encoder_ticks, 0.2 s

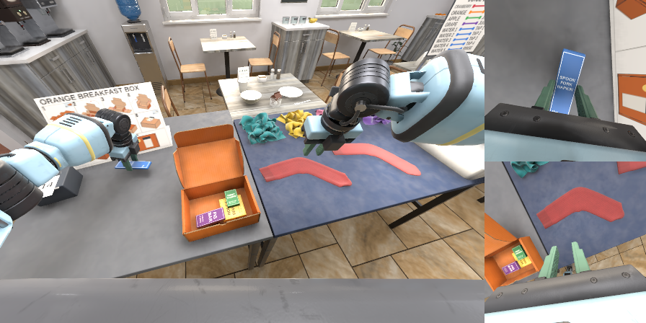R joints 121 47 -93 115 -96 85 -114, 495 -200 246, 28 1 -96, 4 -100 0, 26. L joints 94 40 -81 51 70 -84 102, 611 460 58, -1 21 -98, 100 -1 -2, 39. Torso joints 453. Base. Head 0 48. Camera 165 0 567, 67 0 -74, 0 -100 0
3428,2581,991,3353,952,3014,754,26,3121,2507,1122,2633,2844,1097,3204,39,453,0,0,2048,2049,2594

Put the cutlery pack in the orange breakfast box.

3428,2581,991,3353,952,3014,754,26,3126,2590,1132,2826,2863,1052,3157,37,453,0,0,2048,2050,2593
